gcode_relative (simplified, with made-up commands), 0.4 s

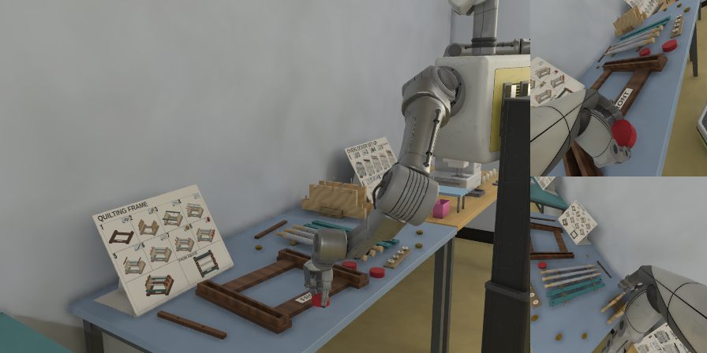R 531 -431 534, 0 0 -100, 77 64 0, 104, tips 9 -10 133, 25 112 135, 6 113 135, -11 113 131. L 266 419 64, 0 0 -100, -92 40 0, 44, tips 14 -20 134, 26 -80 135, 7 -79 135, -11 -47 60. Base. Camera -725 1384 739, 77 -60 -22, -62 -78 -3

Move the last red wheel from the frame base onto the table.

T1 G91 G1 X0.9 Y0.0 Z-0.4
T2 G91 G1 X-9.8 Y-2.6 Z-38.4 A0.0 B0.0 C0.0 S28.6
